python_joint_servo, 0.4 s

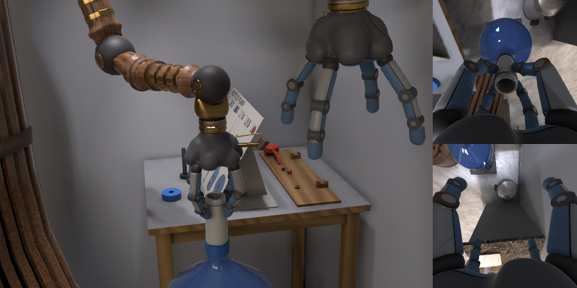R joints -29 63 60 51 -45 -92 5, 880 -113 385, 4 8 -100, 95 -31 1, 195, tips 0 -110 179, 109 0 179, 0 109 179, -109 0 179. L joints 13 14 -45 82 10 -92 -170, 587 40 125, 0 0 -100, 94 -35 0, 45, tips 0 33 179, 30 -3 178, -4 -32 178, -34 4 179. Torso joints 643. Base. Camera 946 -871 605, -34 88 -32, 94 35 -3
right.servo_j([-0.510, 1.094, 1.049, 0.890, -0.792, -1.604, 0.087])
right.gripper.move(0.195)
right.move_thumb(0.000, -0.110, 0.179)
right.move_index(0.109, 0.000, 0.179)
right.move_middle(0.000, 0.109, 0.179)
right.move_ring(-0.109, 0.000, 0.179)
left.servo_j([0.234, 0.249, -0.782, 1.435, 0.167, -1.608, -2.961])
left.gripper.move(0.045)
left.move_thumb(0.000, 0.033, 0.179)
left.move_index(0.030, -0.003, 0.178)
left.move_middle(-0.004, -0.032, 0.178)
left.move_ring(-0.034, 0.004, 0.179)
torso.move(0.643)
base.move(0.000, 0.000, 0.000)

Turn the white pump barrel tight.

left.servo_j([0.243, 0.249, -0.778, 1.513, 0.163, -1.677, -2.959])
left.gripper.move(0.050)
left.move_thumb(0.000, 0.036, 0.178)
left.move_index(0.033, -0.003, 0.178)
left.move_middle(-0.004, -0.035, 0.178)
left.move_ring(-0.037, 0.004, 0.179)
